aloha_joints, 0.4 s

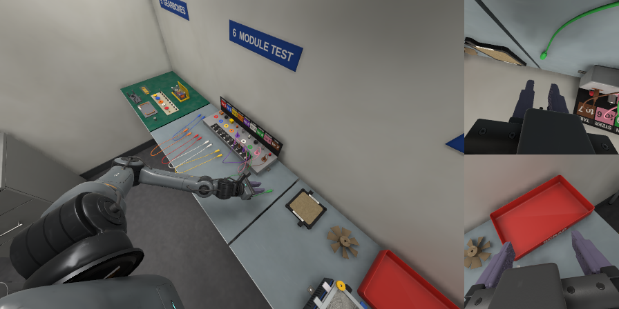R joints -6 -3 20 133 16 -78 -13, 454 -431 225, 68 -30 -67, -41 -91 0, 94. L joints 7 54 -47 112 4 -28 -124, 504 205 86, 79 -32 -52, 32 94 -10, 25. Torso joints 476. Base. Head 50 55. Camera 206 56 799, 37 44 -82, 77 -64 0
[0.117, 0.942, -0.824, 1.962, 0.077, -0.488, -2.158, 0.27, -0.112, -0.045, 0.346, 2.323, 0.278, -1.361, -0.231, 1.00, 0.476, 0.000, 0.000, 0.000, 0.881, 0.956]

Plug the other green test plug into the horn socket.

[0.100, 0.901, -0.882, 1.889, 0.174, -0.414, -2.338, 0.27, -0.111, -0.047, 0.347, 2.323, 0.277, -1.361, -0.233, 1.00, 0.476, 0.000, 0.000, 0.000, 0.880, 0.956]
